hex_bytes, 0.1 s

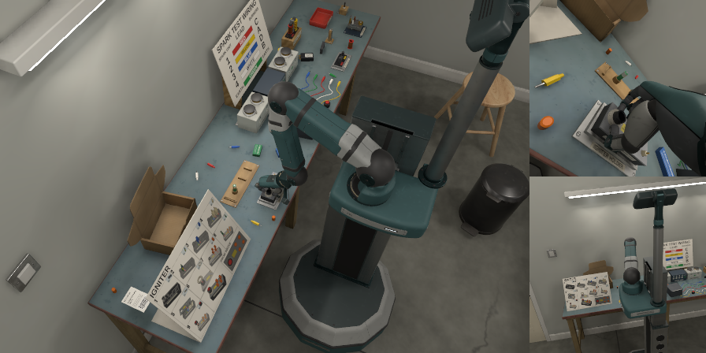R 10 1572 1014, 4 99 10, -90 -1 44, 15, tips 15 25 107, 18 66 108, 6 44 63. Base. Camera 1614, 0 82 57, 100 0 0

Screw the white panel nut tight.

80B7FC80F7F88868B8FF6800800800800800800800800800800800800
